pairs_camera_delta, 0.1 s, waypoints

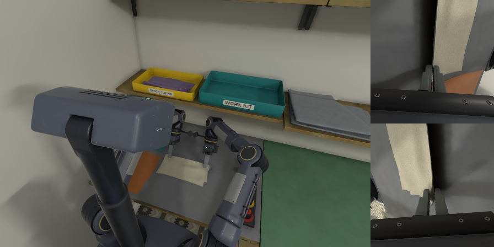R 108 217 1008, -18 97 14, 28 -8 96, 10. L -82 175 1059, -18 97 13, -27 8 -96, 3. Base. Camera 819, 1 -78 -62

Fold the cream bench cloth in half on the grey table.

R: position x=+5 y=-5 z=+9 rotation rx=-0.3 ry=-0.3 rz=+0.1 grip=-5 | L: position x=+2 y=-6 z=+8 rotation rx=+0.7 ry=+0.4 rz=+0.0 grip=+2 | base forward=+0 left=+0 turn_left=+0.0
